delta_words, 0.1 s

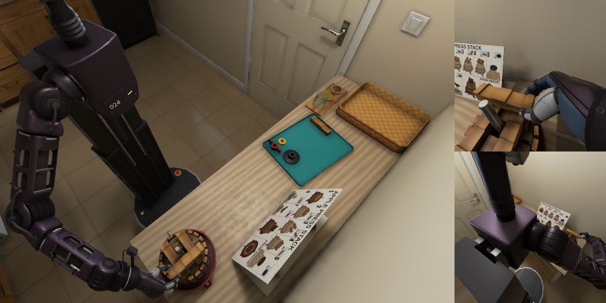R -187 826 73, 48 76 44, 67 1 -74, 24, tips 12 20 104, 21 56 106, 6 57 105, -8 36 47, -18 35 43. Base. Camera 1066, -2 85 53, 100 2 0

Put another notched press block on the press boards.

R left 5 down 17 away 5 tipaway 1 close 15t504529489i497483495m499487495r500500500l500500500 B500500500
